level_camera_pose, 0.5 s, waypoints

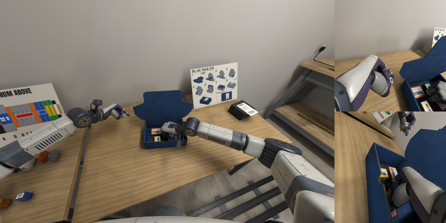R -12 601 381, -16 98 9, -86 -18 47, 0, tips 21 44 80, 18 46 124, 6 43 74, -10 40 66, -22 39 60. L -228 468 439, 72 68 12, 15 1 -99, 0, tips 21 -44 80, 17 -48 124, 6 -44 74, -10 -40 66, -22 -39 60. Base. Head 0 45. Camera 616, 0 71 71, 100 0 0
R497650345484598509414482547000t500500500i500500500m500500500r500500500l500500500 L443617360572568512515501401000t500500500i500500500m500500500r500500500l500500500 B500500500 E500500

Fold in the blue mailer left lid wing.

R497652345485598509414482548000t500499500i498507502 L453617363572568511515500401000t500500499i500499500m500500499l500501500
